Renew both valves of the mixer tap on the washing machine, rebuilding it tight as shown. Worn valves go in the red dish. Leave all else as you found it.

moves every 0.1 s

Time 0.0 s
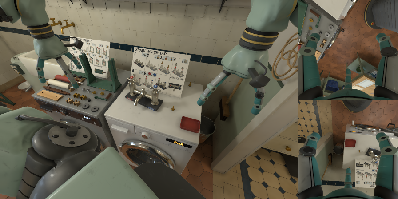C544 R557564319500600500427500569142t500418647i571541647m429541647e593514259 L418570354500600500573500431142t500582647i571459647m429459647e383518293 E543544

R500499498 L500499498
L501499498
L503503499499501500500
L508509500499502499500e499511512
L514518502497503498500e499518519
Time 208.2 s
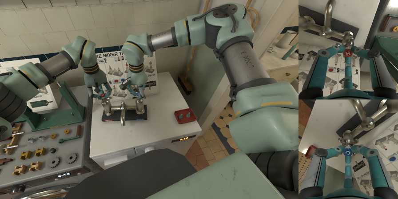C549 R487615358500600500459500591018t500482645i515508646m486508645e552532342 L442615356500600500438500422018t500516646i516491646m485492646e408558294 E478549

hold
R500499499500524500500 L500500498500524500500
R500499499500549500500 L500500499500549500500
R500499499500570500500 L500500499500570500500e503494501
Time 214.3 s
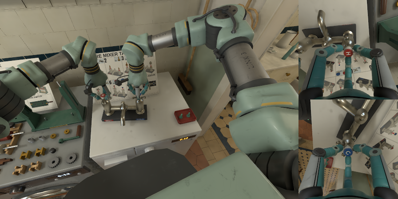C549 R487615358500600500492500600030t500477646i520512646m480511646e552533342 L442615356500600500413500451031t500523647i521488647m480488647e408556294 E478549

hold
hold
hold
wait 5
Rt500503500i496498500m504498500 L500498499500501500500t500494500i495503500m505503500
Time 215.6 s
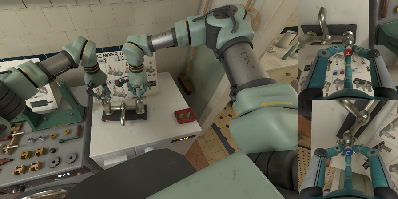C549 R487615358500600500488500599023t500480646i517510647m483510647e552533342 L442615356500600500415500447022t500519648i517490647m484491647e408556294 E478549

R500499498500506500500i501500500m499500500 L500499498500506500500t500487494i487508492m514508492
R500499498500525500500t500505497i492495496m509495496 L500499498500524500500t500481491i480512488m521512487
R500499498500546500500t500510494i485491491m517490491 L500498498500546500500t500481490i479512487m521513486
R500499498500563500500t500509495i486492492m514491493 L500498498500563500500t500482491
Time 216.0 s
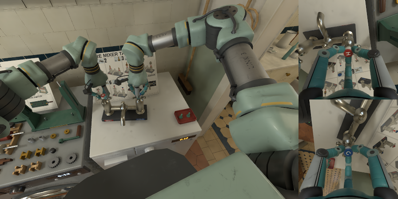C549 R487615358500600500510500600020t500482646i516508646m485510646e553534342 L442616356500600500406500466019t500517647i514491646m485492646e408555294 E478549

R500498498500571500500t500510495i484492491m514490492 L500498499500571500500i481513488m522511487
R500498498500573500500t500512494i482492490m516489490 L500498499500573500500
R500498498500574500500t500513493i480491488m518488489 L500498499500574500500
R500498498500574500500t500515493i478489487m520487488 L500498498501574499500
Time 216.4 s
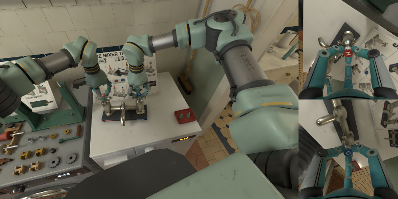C549 R487615358500600500578500563019t500483645i515508646m485509646e553536342 L442616356500600499410500543019t500517646i515491646m485492646e409552294 E478549

R500498498500574500500 L500498498501574499500
R500498498500574500500i478490487m519487488 L500498498500574500500
R500498498500574500500 L500498498500574500500
R500498498500574500500 L500498498500574500500
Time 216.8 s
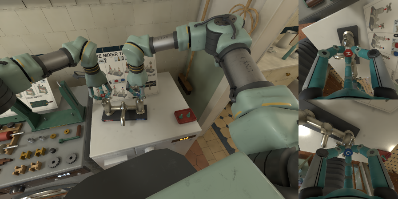C549 R487615358500600500599500486018t500483646i515508646m486509646e554539343 L442616356500600500470500596019t500517646i515491646m485492646e409548294 E478549

R500498498500574500500 L500498498500573500500e504498502
R500498498500574500500 L500498498500573500500
R500498498500574500500 L500498498500574500500i481514487
R500498498500574500500 L500498498500574500500
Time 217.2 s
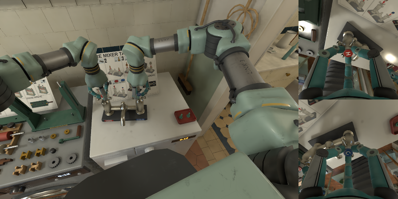C549 R487616358499600500557500418018t500482646i515508646m485509646e555542343 L442616356500600500549501587019t500517646i515491646m485492646e409547294 E478549

R500498498500574500500 L500498499501574500500
R500498498500574499500 L500498499501574500500
R500498498500574500500 L500498499500574500500
R500498499500574500500 L500498498500574500500
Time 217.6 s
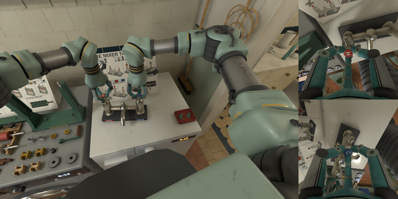C549 R487616358500600500479500402018t500482646i515508646m485508646e556546344 L442616356500600500597500523019t500517646i514491646m485492646e409544294 E478549

R500498499500574500500e497512501 L500498499500574500500
R500498499500575500500 L500498499500574500500
R500498499500575500500 L500498499500574500500
R500498499500574500500 L500498499500574500500i482515487m523511486
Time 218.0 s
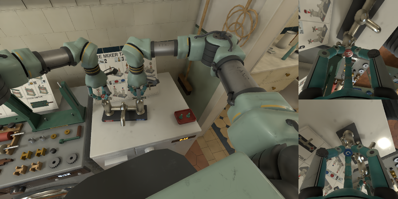C549 R487617358500600500414500449018t500482646i515508646m485508646e556550344 L442617356500600500584500445018t500517646i514491646m485492647e410543294 E478549

R500498498500570500500 L500498498500570500500
R500498498500551500500 L500498499500551500500
R500498498500529500500
Rt501513493i482492490m517490490 L500498498500511500500
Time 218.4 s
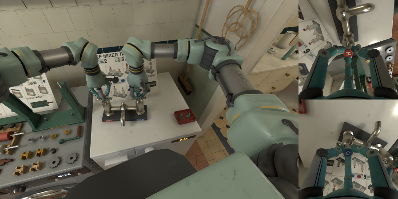C549 R487617358500600500400500509018t500482646i515508646m485508646e556554344 L442617356500600500535500406018t500517647i515492646m485492646e411542294 E478549

Rt501510495i485494493m514492493
hold
Rm514491492
Rt500505497i492496496m507495496 Lt500491496i490507495m512506494
R500498498500499500500t500499500i500499500m500499500 L500498499500499500500t500500499i499500500m501500500
Rt500499500i501501500m499501500 L500498499500498500500t500501500i501499500m499499500
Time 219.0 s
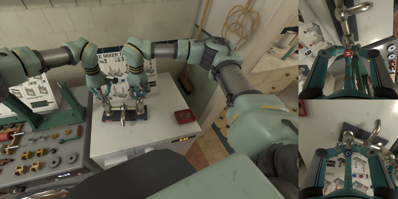C549 R487617358500600500401500512020t500482646i515508646m484509647e556554344 L442617356500600500532500405019t500518647i515491646m485491647e411541294 E478549

R500498499500498500500t500498500i502502500m498501500 L500498498500497500500t500502500i502499500m498499500
R501499499500486500500t500497500i503502500m498502500 L500499498501485500500t500503500i503499500m497498500
R500499499500464500500 L500499498501465500500t500503500i503499500
R500499499500444500500t500499500i502501500m498501500 L500499498500445500500e500511500
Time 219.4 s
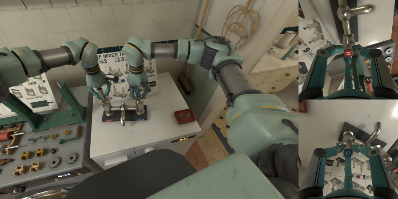C549 R487617358500600500400500498027t500478646i518510647m482511647e556554344 L442617356500600500545500411027t500522647i518490646m481490647e410542294 E478549

R500498498500432500500t500499501i502501500 L500499498500432500500m498499500
R499498498500428500500 L500499498500427499500i501499500
R500498498500426500500t500499500 L499499498500426500500
R500498498500426500500 L499498498500426500500
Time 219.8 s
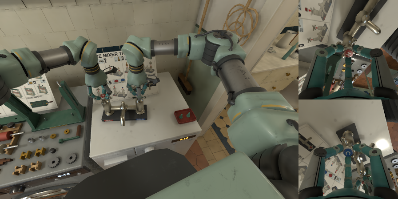C549 R487616358500600500429500429030t500477647i520511647m480511647e556548344 L442616356500600500595500467030t500523647i520489646m480489647e410543294 E478549

R500499499501426500500 L499499498500426500500
R500499499501426500500 L500498498500426500500
R500498499500426500500 L500499498501426500500
R500498498500426500500 L500499498500426500500
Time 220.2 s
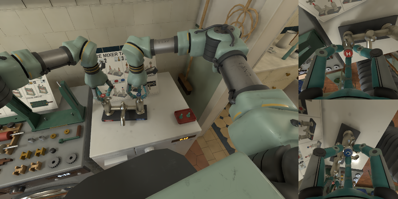C549 R487616358500600500493500400030t500477646i520511647m480511647e555544344 L442616356500600500593500538030t500523647i520489647m479489647e409545294 E478549

R499498498500426500500 L500499498500426500500
R499499498500426500500 L500498498500426500500
R500499499500425500500 L500498498500426500500
R500498499500425500500 L500499498500426500500
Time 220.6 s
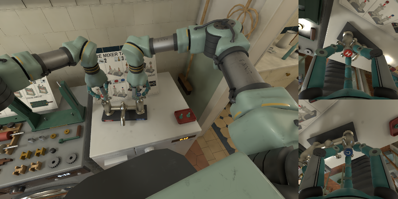C549 R487616358500600500576500435030t500477646i520511647m480511647e554541343 L442616356500600500526500597030t500523647i520489647m479489647e409547294 E478549

R500498499500426500500 L500499498500426500500
R500498498500426500500 L500499498500426500500
R500498498500426500500 L499498498500426500500e502512502
R500499498500426500500 L500499498500426500500
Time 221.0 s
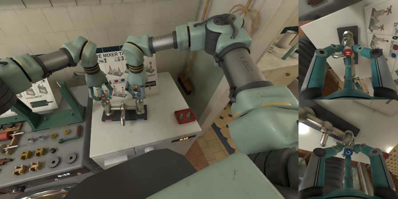C549 R487616358500600500599500511030t500477646i520511647m480511647e554538343 L442616356500600500447500585030t500523647i520489647m479489647e408549294 E478549

R500499499500426500500 L500499498500426500500
R500499499500426500500 L500499498500426500500
R500498499500426501500 L500498498500426500500
R500498498500426500500 L500499498500426500500
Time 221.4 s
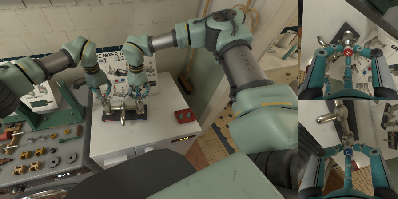C549 R487615358500600500559500581030t500477646i520511647m480511647e553535342 L442615356500600500402500519030t500523647i520489647m479489647e408553294 E478549

R500498498500425500500 L500499498500426500500
R500499498500438500500 L500499498500438500500
R500499498500460500500 L500499498500460500500
hold
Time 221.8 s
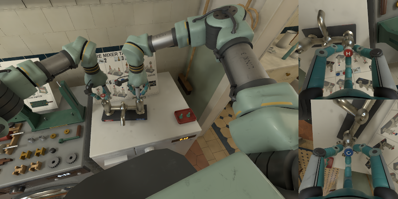C549 R487615358500600500492500600030t500477646i520511647m480511647e552533342 L442616356500600500413500450030t500523647i520489647m479489647e408555294 E478549

R500498499500494500500
hold
hold
hold
Rt500503501i496498500m504498500 L499498498500501500500t500495499i497502500m505502499
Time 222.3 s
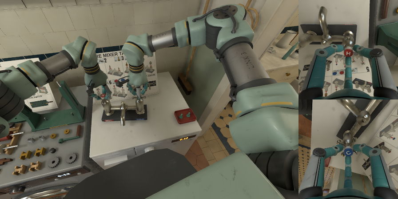C549 R487615358500600500487500599030t500477646i520511647m480511647e552533342 L442616356500600500416500446030t500523647i520489647m479489647e408556294 E478549

R500499498500501500500t500504501m505497500 Lt500494499i496502500m506503499
R500499498500502500500t500505500i496498500m505497500 L500498498500502500500t500494500i496502500
R500499498500503500500t500506500i495497500m505497500 L500499499500502500500t500501500i496503500m504502500
Rt500506500i499500500m501500499 L500499499500502500500t500497498i496502498m504502498
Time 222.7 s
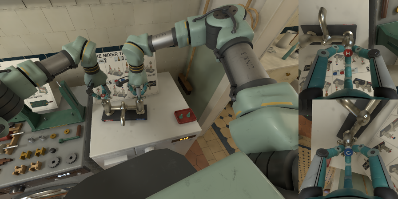C549 R487615358500600500488500599022t500481647i517510647m483509648e552533342 L442615356500600500415500447023t500519647i517490647m484490647e408555294 E478549

R500499499501506500500t500506497i492495496m510495495 L500499499500506500500t500490495i488507494m512507494
R500499499501524500500t500512493i484491490m518489489 L500499498500524500500t500483492i482511489m519511489
R499499499500546500500i483490490 L500498498500546500500t500482491i480512487m521512487e503498501
R499499499500563500500i483492491m516490491 L500498498500563500500
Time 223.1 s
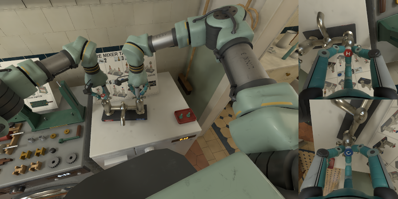C549 R487615358500600500501500600020t500483647i517508646m485509647e552534342 L442616356500600500409500459019t500518646i515491646m485492646e408555294 E478549

R499498498500571500500 L500498498500571500500
R500498498500573500500t500513493i482492490m517488489 L500498498500573500500
R500498498500574500500t500515492i480491489m519487488 L500498498500574500500t500484492m519511488
R500498499500574500500t500516491i477490487m521486486e499506501 L500498498500574500500
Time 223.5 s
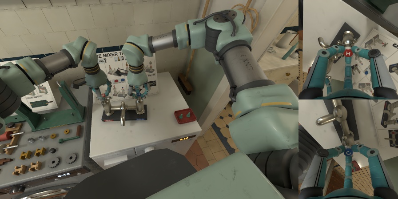C549 R487616358500600500577500563019t500483646i516508646m486509646e553536343 L442616356500600500410500543019t500518646i515491646m485492646e408552294 E478549

R500498499500574500500 L500498498500574499500
R500498499501575500500t500516492i477491487m520486487 L500498498500574499500
R500498499501575500500 L500498498500574500500
R500498499500574500500 L500498498501574500500
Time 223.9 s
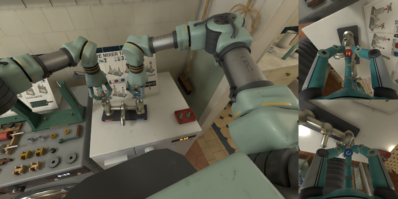C549 R487616358500600500599500486019t500483646i516508646m486509646e554538343 L442616356500600500470500595019t500517646i515491646m485491646e409549294 E478549

R500498499500574500500 L500498498501574500500
R500498499500574500500 L499498499500574500500
R500498498500574500500 L499498499500574500500
R500498498500574500500 L500498499500574500500
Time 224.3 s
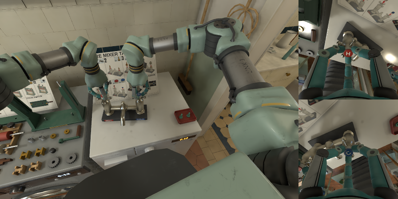C549 R487616358500600500558500418019t500483646i516509646m486509646e555541343 L442616356500600500549500587019t500517646i515491646m485491646e409546294 E478549

R500498498500574500500 L500498499500574500500
R500498498500574500500 L500498499500574500500
R500498498500574500500 L500498498500574500500i482512488m520512487
R500498498500574500500 L500498498501574500500
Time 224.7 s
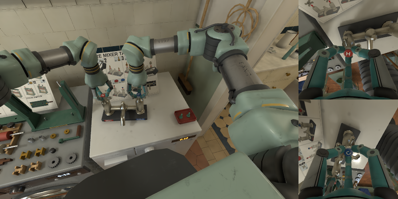C549 R487616358500600500479500402019t500483646i516509646m486509646e555545343 L442616356500600500597500524019t500517646i515491646m485492646e410543294 E478549

R500498498500574500500m520485487 L500498498501574500500
R500498498500574500500 L500498499500574500500
R500498498500574500500 L500498499500574500500
R500498498500574500500 L500498499500574500500
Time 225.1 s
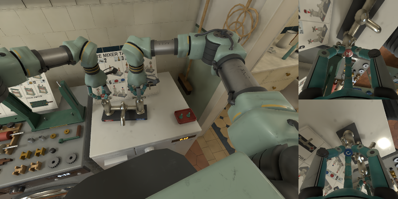C549 R487616358500600500420500440019t500483646i515509646m485508646e556549344 L442616356500600500589500454019t500517646i515491646m485492646e410542294 E478549

R500498498500571500500 L500498499500570500500
R500498498500552500500 L500498498500551500500
L500498498500529500500
R500498498500511500500t500514493i482492490m518488489
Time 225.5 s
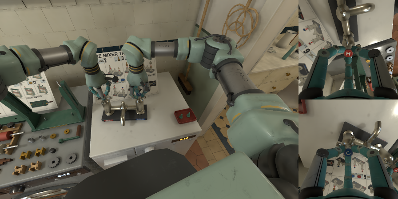C549 R487616358500600500400500510019t500483646i515509646m485508647e556553344 L442616356500600500535500406019t500518646i515491646m485492646e411540294 E478549

Rt500511495i485494492m515490491
hold
hold
R500498498500499500500t500506497i492497496m508495496 L500498498500499500500t500492496i491506495m511506494
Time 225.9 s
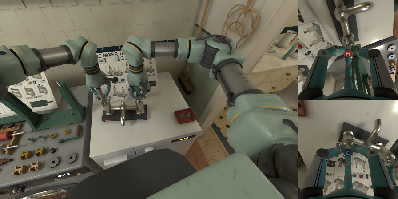C549 R487616358500600500401500512019t500483646i515509646m484508647e556553344 L442616356500600500532500405019t500518646i515491646m485492646e411540294 E478549

Rt500501500i500499500m501500500 L500498498500498500500t500501500i499500500m501500500
R500498499500498500500t500499500i501501500m499501500 Lt500501500i501499500m499499500
R500499499500494500500t500497500i502501500m498501500 L500498498500494500500t500502500i502499500m498499500
R500499499500475500500t500496499i503502499m497501499 L500498498500476500500t500502500i502499500m498499500e501508501
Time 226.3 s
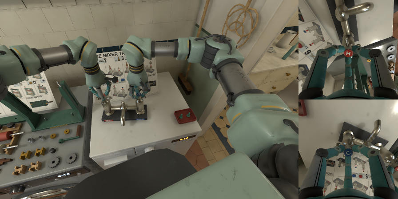C549 R487615358500600500400500510024t500480647i517510647m483510647e556553344 L442616356500600500535500406024t500520646i517490646m483490646e411540294 E478549

R500499498500454500500 L500499498500454500500
R500498498500437500500t500499500m498501500 L500499498500436500500i501499500
R499498498500429500500t500499500i501501500m498501500 L499499498501429500500
R499498499501427500500i501500501m499501500 L500499498501427500500t500501500i501499500m499499500
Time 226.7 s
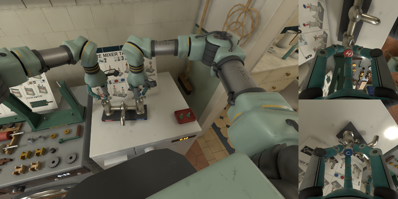C549 R487615358500600500411500454029t500478646i519512646m480511647e556549344 L442615356500600500580500441026t500521646i518490646m482490646e410542294 E478549

R500499499500426500500i501500501 L499499498501426500500m498499500
R500499499500426500500 L500499498500426500500t500501500i501499500
R500499499500426500500 L500498498500426500500t500501500i501499500
R499498498501426500500t500500501 L500499498500426500500
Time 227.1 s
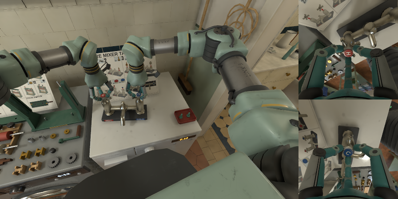C549 R487616358500600500463500407031t500477646i520512647m480511646e555545344 L442616356500600500600500508029t500522646i519489646m480489647e410544294 E478549

R500498498501426500500 L500499498500426500500
R500498498501426500500 L500499498500426500500
R500498498500426500500 L500498498500426500500
R500499498500426500500 L499499498500425500500i501500500
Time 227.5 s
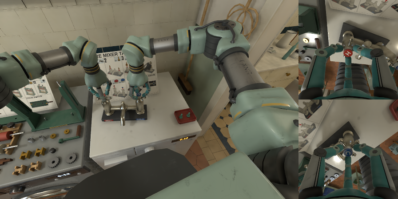C549 R487616358500600500552500415031t500477647i520512647m480511646e555541343 L442616356500600500554500584030t500523646i520488646m480489647e409545294 E478549

R500498499500426500500 L499498499501425500500e501511502
R500499499500426500500 L499499498500425500500
R500498499500426500500 L500499498500426500500
R500499498500426500500 L500499498500426500500
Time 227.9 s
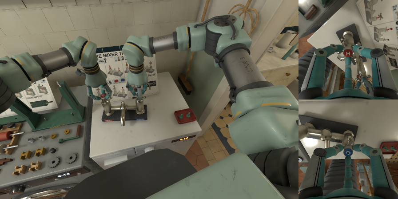C549 R487616358500600500595500470031t500477647i520512647m480511646e554538343 L442616356500600500484500599031t500523646i520488646m480489647e409548294 E478549

R500499498500426500500 L500498498500426500500
R500498498500426500500 L500498498500426500500
R499498499500426500500 L500499498500426500500e503514501
R499498499501426500500 L500499498500426500500
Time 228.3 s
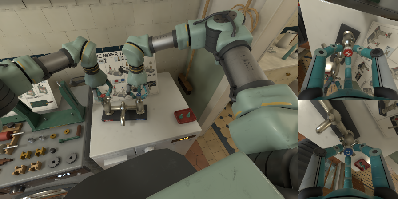C549 R487616358500600500581500558031t500477647i520512647m480511646e553536343 L442616356500600500412500547031t500523646i521488646m480489647e408551294 E478549

R500499499500426500500 L500499498500426500500
R500498499500426500500 L500499498500426500500
R500498498500429500500 L500498498500430500500
R500499498500448500500 L500499498500449500500
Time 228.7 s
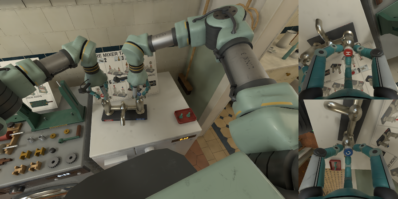C549 R487615358500600500513500599031t500477647i520512647m480511646e552533342 L442615356500600500405500468031t500523646i521488646m480489647e408554294 E478549

L500499498500471500500
R500499498500489500500
hold
hold
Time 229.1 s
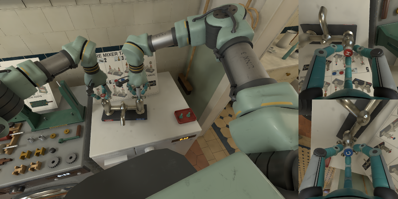C549 R487615358500600500487500599031t500477647i520512647m480511646e552533342 L442615356500600500416500445031t500523646i521488646m480489647e408556294 E478549

hold
R500498499500501500500t500506500i496497500m504498500 L500499498500501500500t500496500i496502500m504502500
R500498499500502500500
Rt500506500i495497500m504498500 L500498498500502500500t500496500m504502500
R500499499500502500500t500501500i495498500m504498500 L500498499500502500500t500496500i496502500m504502500
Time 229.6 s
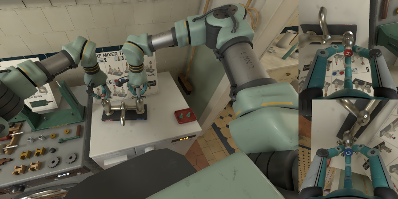C549 R487615358500600500488500599023t500481647i517509647m483510647e552533342 L442615356500600500416500446024t500520646i517490646m483490647e408556294 E478549

R500499499500502500500t500502499i499500500m501499500 L500498499500503500500t500501500i496502500m501500500
R500499499500506500500t500510496i490495495m510494495 L500499499500506500500t500499500i500501500m501501500
R500499498500525500500t500517492i482490489m518490489 L500499498500524500500t500492497i492505496m510506495
R500499499501546500500t500521489i476486484m524486484 L500499498500545500500t500485493i485509491m517510490
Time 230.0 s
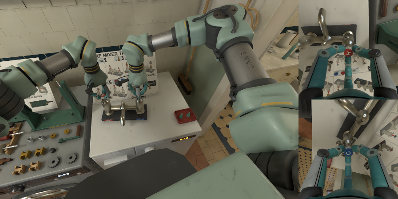C549 R487615358500600499496501600019t500483647i516509646m484509646e552533342 L442615356500600500412500453021t500519647i516491647m484491647e408555294 E478549

R500499499501563500500 L500499498500563500500i484509490m518510490
R500498499500571500500i477487485m522486486 L500498498501571500500m517509490
R500498499500573500500 L500498498501574500500t500485493i483511490m519510489
R500498499500574500500e499504501 L500498499500574500500t500483492i481512488m522511487
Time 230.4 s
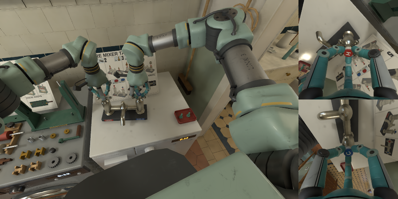C549 R487615358500600500563500577018t500484647i515508646m485509646e553535342 L442615356500600500403500523019t500517646i514491646m485492646e408552294 E478549

R500498499500574500500 L500498499500574500500t500482490i479514486m524513485
R500498499500574500500 L500498499500574500500
R500498498500574500500 L500498498500574500500m523513485
R500498498500574500500 L500498498500574500500e505496503
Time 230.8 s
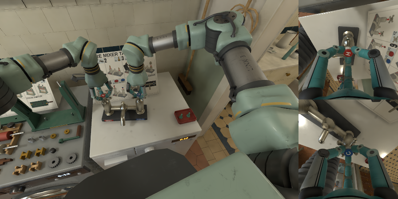C549 R487616358500600500600500506018t500484647i515508646m485509646e553537343 L442616356500600500451500587018t500517646i515491646m485492646e409549294 E478549

R501498498500574500500 L500498498500574500500
R501498498500574500500 L500498498500574500500
R500498498500574500500 L500498498501574500500
R500498498500574500500 L500498498501574500500
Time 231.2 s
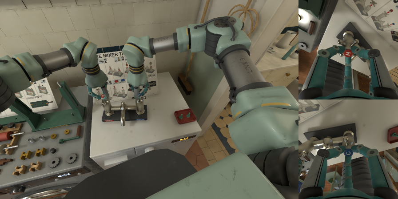C549 R487616358499600500573500431018t500484647i515508646m485509646e555540343 L442616356500600500530500595018t500517646i514491646m485492646e409547294 E478549

R500498498500574500500 L500498498500574500500
R500498498500574500500 L500498499500574500500
R500498498500574500500 L500498499500574500500
R500498498499574500500 L500498499500574500500
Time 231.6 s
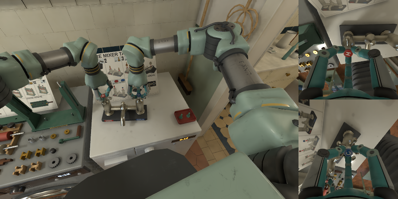C549 R487616358500600500510500400018t500484647i515508646m485509646e555543343 L442616356500600500585500552018t500517646i514491646m485492646e410544294 E478549

R500498498499574500500 L500498498500574500500
R500498498500574500500 L500498498500574500500
R500498498500574500500 L500498499500574500500
R500498498500574500500 L500498498500575499500i480515486m524512485
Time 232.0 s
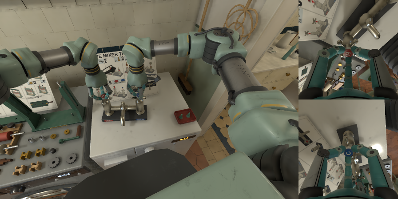C549 R487616358500600500427500432018t500484647i515508646m485509646e556548344 L442616356500600500593500464018t500517646i514491645m485492646e410542294 E478549

R500498498500574500500 L500498498500574500500
R500498498500571500500 L500498498500571500500
R499498498500552500500 L500498498500551500500
L500498498500529500500
